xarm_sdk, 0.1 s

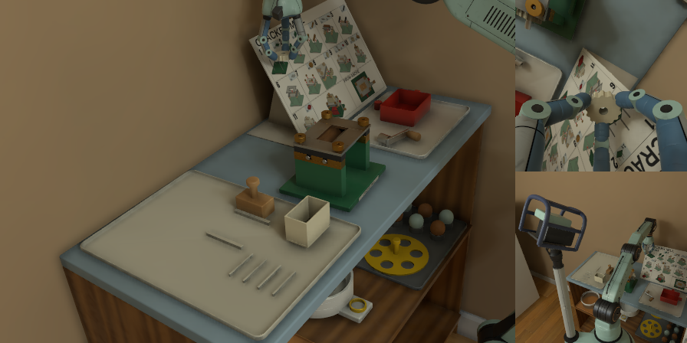R 605 -243 238, 1 3 -100, 91 -40 -1, 31, tips 0 -21 146, 22 14 146, -20 13 146. Base. Camera 300 1037 713, 26 -82 -52, -97 -25 -9
arm.set_servo_cartesian([604.9, -242.6, 237.8, -179.7, -2.0, 66.2])
arm.set_gripper_position(186)
arm.move_thumb(0.0, -21.2, 145.9)
arm.move_index(21.6, 13.9, 146.1)
arm.move_middle(-20.2, 12.7, 146.0)
base.move(0.0, 0.0, 0.0)

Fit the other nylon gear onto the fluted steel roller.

arm.set_servo_cartesian([588.1, -238.9, 228.0, -179.0, -8.7, 65.6])
arm.set_gripper_position(96)
arm.move_thumb(0.0, -7.8, 140.3)
arm.move_index(1.1, 4.0, 136.1)
arm.move_middle(-0.3, 4.3, 136.0)
base.move(0.0, -0.1, 0.0)
